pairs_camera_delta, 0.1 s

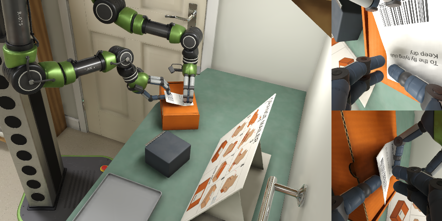R -3 -67 1363, 87 35 35, 49 -70 -52, 14, tips 0 -16 145, 12 16 146, -12 16 146. L 87 -45 1363, -6 99 -9, 4 10 99, 4, tips 0 10 145, 12 -11 147, -12 -11 147. Base. Camera 908, 2 -78 -62

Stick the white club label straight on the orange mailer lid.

R: position x=-2 y=+0 z=+0 rotation rx=+0.0 ry=-0.3 rz=+0.2 grip=-3 thumb thumb_x=+0 thumb_y=+3 thumb_z=-1 index index_x=+0 index_y=-1 index_z=+0 middle middle_x=+0 middle_y=+0 middle_z=+0 | L: position x=-2 y=+9 z=+7 rotation rx=+0.0 ry=-0.3 rz=+0.4 grip=+35 thumb thumb_x=+0 thumb_y=+34 thumb_z=+6 index index_x=+0 index_y=+0 index_z=+0 middle middle_x=+0 middle_y=+0 middle_z=+0 | base forward=+0 left=+0 turn_left=+0.0
